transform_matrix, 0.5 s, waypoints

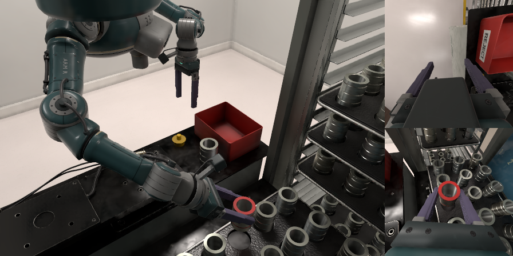R 449 -392 135, 70 33 -63, 42 -91 0, 49. L 241 12 153, 0 -11 -99, 70 -71 7, 80. Camera 405 -831 701, -13 78 -62, 99 17 0
right matrix: 0.573 0.425 0.701 0.449 0.271 -0.905 0.327 -0.392 0.774 0.003 -0.634 0.135; gripper: 0.049
left matrix: 0.711 0.704 -0.002 0.241 0.699 -0.707 -0.108 0.012 -0.078 0.075 -0.994 0.153; gripper: 0.080

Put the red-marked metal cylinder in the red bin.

right matrix: 0.511 0.587 0.628 0.435 0.367 -0.810 0.458 -0.316 0.777 -0.004 -0.629 0.225; gripper: 0.039
left matrix: 0.710 0.704 -0.002 0.242 0.700 -0.706 -0.107 0.012 -0.076 0.075 -0.994 0.153
